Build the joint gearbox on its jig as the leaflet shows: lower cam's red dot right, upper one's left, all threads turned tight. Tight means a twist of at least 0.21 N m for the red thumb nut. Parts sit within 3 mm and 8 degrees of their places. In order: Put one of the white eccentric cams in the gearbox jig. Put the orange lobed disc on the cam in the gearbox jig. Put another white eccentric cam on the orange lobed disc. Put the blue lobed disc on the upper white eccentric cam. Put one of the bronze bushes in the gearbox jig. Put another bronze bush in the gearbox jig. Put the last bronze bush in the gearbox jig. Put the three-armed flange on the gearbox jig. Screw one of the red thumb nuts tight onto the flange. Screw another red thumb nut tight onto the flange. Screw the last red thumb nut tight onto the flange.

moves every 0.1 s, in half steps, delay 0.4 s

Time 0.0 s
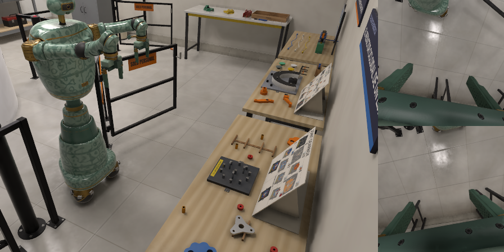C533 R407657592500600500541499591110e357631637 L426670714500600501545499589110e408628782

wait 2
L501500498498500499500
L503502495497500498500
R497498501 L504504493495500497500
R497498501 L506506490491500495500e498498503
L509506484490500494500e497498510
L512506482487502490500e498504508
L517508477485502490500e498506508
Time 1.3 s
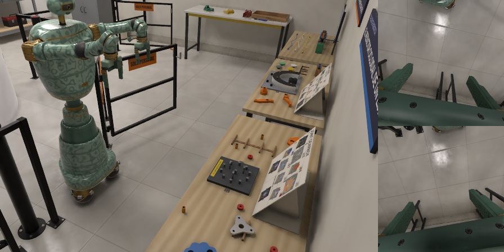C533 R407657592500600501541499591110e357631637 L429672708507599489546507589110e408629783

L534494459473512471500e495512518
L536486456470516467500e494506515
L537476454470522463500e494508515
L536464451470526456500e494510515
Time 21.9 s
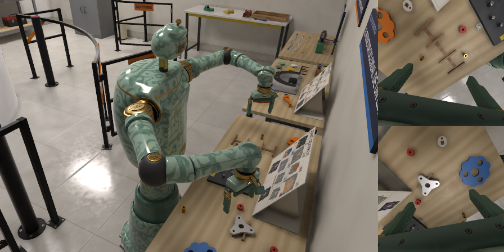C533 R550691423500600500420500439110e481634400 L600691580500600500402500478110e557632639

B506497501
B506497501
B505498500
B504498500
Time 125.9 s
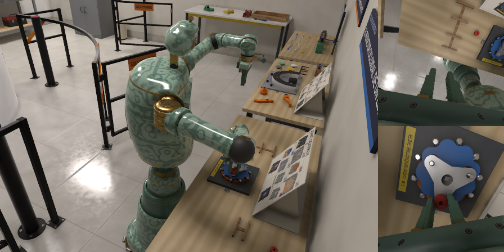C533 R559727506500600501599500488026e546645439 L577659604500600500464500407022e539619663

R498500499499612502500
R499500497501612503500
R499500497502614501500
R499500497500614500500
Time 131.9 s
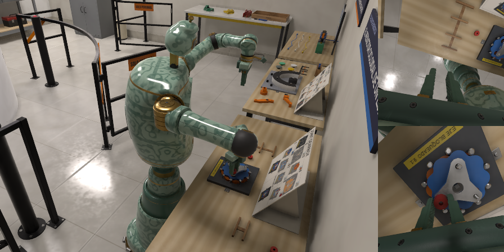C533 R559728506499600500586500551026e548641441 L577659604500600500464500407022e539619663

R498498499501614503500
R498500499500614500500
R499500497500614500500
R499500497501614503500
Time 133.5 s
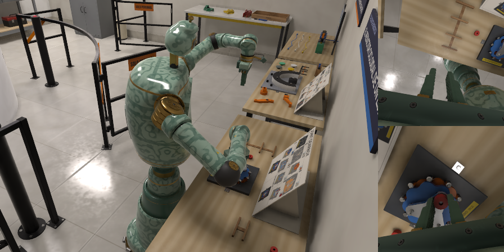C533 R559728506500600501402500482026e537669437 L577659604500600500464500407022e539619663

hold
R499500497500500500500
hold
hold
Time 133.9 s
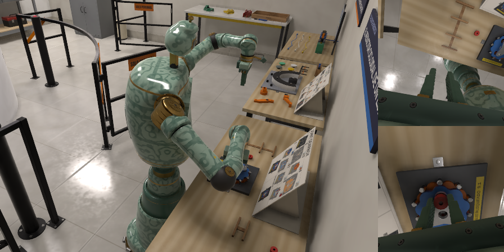C533 R559728506500600500405500532026e534674437 L577659604500600500464500407022e539619663

R499500497500498500510
hold
hold
hold
R499498502500492500500
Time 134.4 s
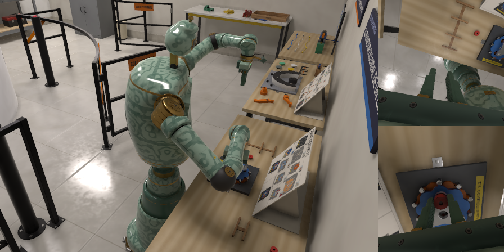C533 R559728506500600500405500533036e534674437 L577659604500600500464500407022e539619663

R499498502500452500500
R500500500500410500500
R498500499500392500500
R498498499500388500500
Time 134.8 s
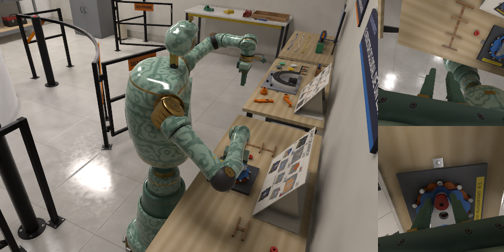C533 R559728506500600500405500530036e534674437 L577659603500600500464500407022e539619663

R500498500500388500500
R500498500501390498500
R499498502501390498500
R499498502500390500500
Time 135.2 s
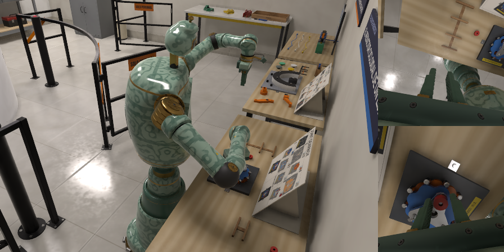C533 R559728506499600500411500455036e538667436 L577659603500600500464500407022e539619663

R500500500500388500500
R500500500500388500500
R498498499501390498500
R498498499501390498500e513462505
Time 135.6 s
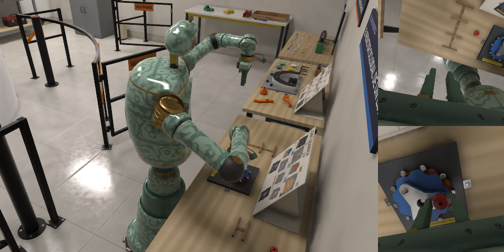C533 R559728506500600500475500403036e541660437 L577659603500600500464500407022e539619663

R500498500500390500500
R499498502500388500500
R499498502500390500500
R500498500501390498500
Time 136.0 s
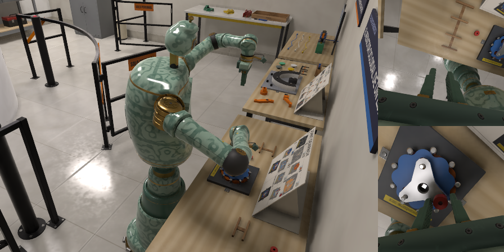C533 R559728506500600501557501418036e544652437 L577659603500600500464500407022e539619663

R500500500501390498500
R498500499500390500500
R500498500500388500500
R499498502500388500500
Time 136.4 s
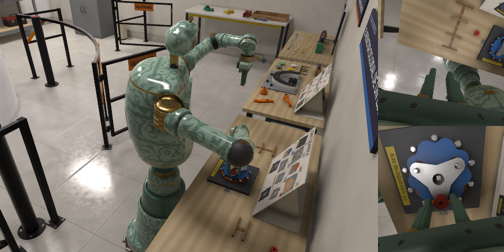C533 R559728506500600501599500489036e546645440 L577659603500600500464500407022e539619663

R497498501500388500500
R500498500501398498500
R500498500501438498500
R498500499500480500464
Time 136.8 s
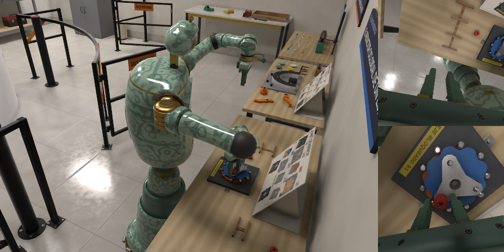C533 R559728506499600501573500568036e549638442 L577659603500600500464500407022e539619663

hold
hold
hold
R498500499500508500500
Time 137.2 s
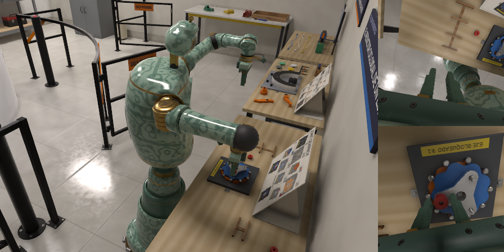C533 R559728506500600501532499595028e550635444 L577659603500600500464500407022e539619663

R498500499499544502500
R498500499499584502500
R498500499499602502500
R498500499499604502500
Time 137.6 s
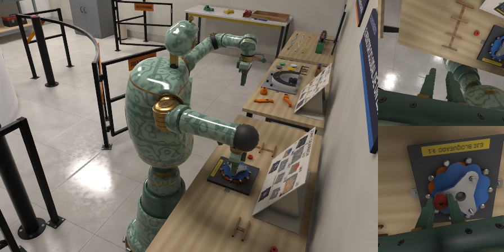C533 R559728506500600501534499594026e550635444 L577659604500600500464500407022e539619663

R498500499499604502500e492524489
R498500499499604502500
R498500499499604502500
R499500497501604503500
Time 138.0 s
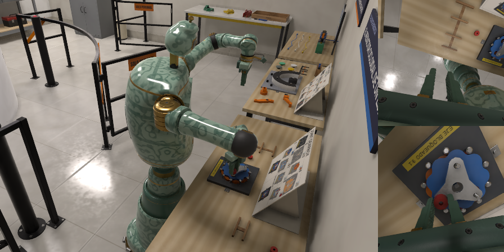C533 R559728506500600501587500549026e548641441 L577659604500600500464500407022e539619663

R499500497502604501500
R499500497499604502500
R498500499499604502500
R498500499499604502500
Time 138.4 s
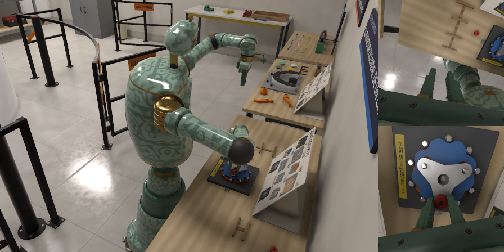C533 R559728506500600501596500471026e546647439 L577659604500600500464500407022e539619663

R498500499502604501500
R499500497502604501500
R499500497502604501500
R499500497502604501500e489526499
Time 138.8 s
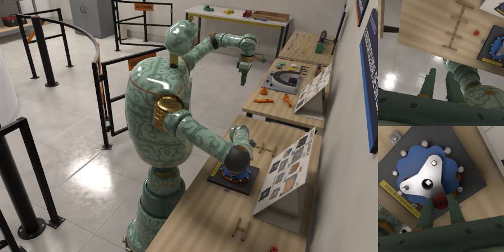C533 R559728506500600500546500411026e543654438 L577659604500600500464500407022e539619663

R498500499501604503500
R498500499502604501500
R499500497502604501500
R499500497500600500500
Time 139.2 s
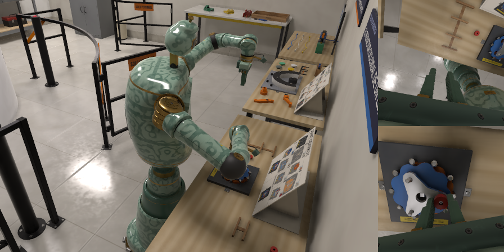C533 R559728506500600500468500405026e541660437 L577659604500600500464500407022e539619663

R499500497500582500500
R499500497500562500500
R498500499500534500500
R498500499500512500500
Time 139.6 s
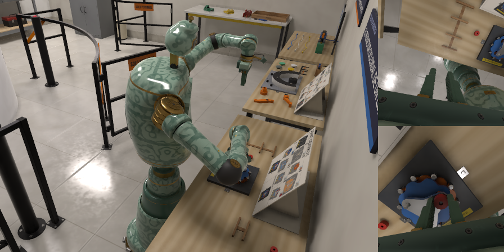C533 R559728506500600500410500455026e538667436 L577659604500600500464500407022e539619663

hold
hold
R498500499500504500510
hold
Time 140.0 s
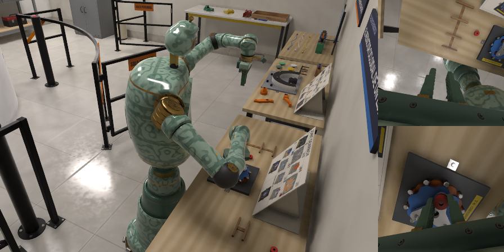C533 R559728506500600501402500482026e537670437 L577659603500600500464500407022e539619663

hold
hold
hold
R499500502500500500500
R499492502
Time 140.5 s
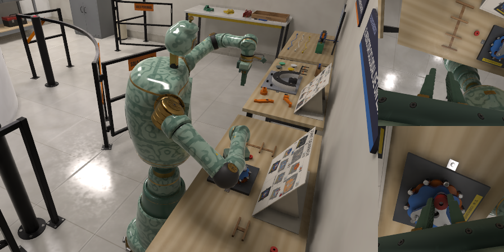C533 R559728506500600500401500483034e536670437 L577659604500600500464500407022e539619663

R500478500
R498458487500498500500
R493440467500494500500
R489448437498488499500
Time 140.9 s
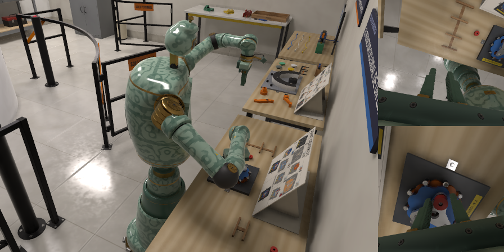C533 R559727506500600500401500483036e537669437 L577659603500600500464500407022e539619663

R482478405498482499500
R482498385500478500500
R486504378500472500500
R490504378499464502500
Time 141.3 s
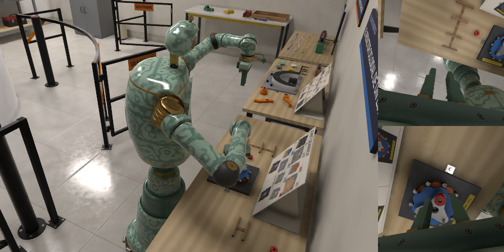C533 R558717498500600500402500478036e533662430 L577659604500600500464500407022e539619663

R501502379499456502500
R514502380498446499500
R527504382498432499500
R540504387497420501500
